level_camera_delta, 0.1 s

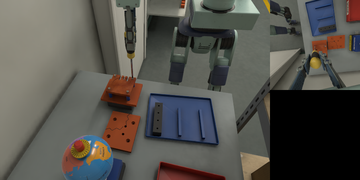R -21 319 496, -1 100 -1, -9 -1 -100, 32. Base. Camera 589, -2 75 66, 100 3 0

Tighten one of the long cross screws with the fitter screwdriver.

R499504498500553500491 B500500500
